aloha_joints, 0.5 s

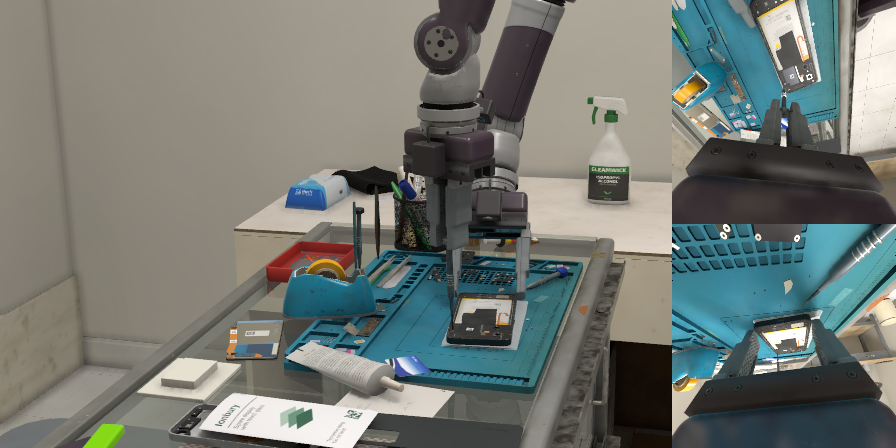R joints -20 43 58 60 76 37 -148, 401 75 28, -8 59 -80, -99 -15 0, 74. L joints 3 25 35 98 0 22 63, 418 207 131, 0 0 -100, -91 42 0, 14. Torso joints 925. Base. Camera 121 1414 486, 33 -91 -26, -94 -33 -3
[0.046, 0.437, 0.610, 1.705, -0.008, 0.390, 1.095, 0.15, -0.350, 0.754, 1.005, 1.041, 1.320, 0.650, -2.577, 0.79, 0.925, 0.000, 0.000, 0.000]

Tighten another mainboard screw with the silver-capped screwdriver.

[0.043, 0.440, 0.609, 1.705, 0.000, 0.386, -0.038, 0.00, -0.350, 0.756, 1.004, 1.040, 1.320, 0.650, -2.577, 0.72, 0.925, 0.000, 0.000, 0.000]
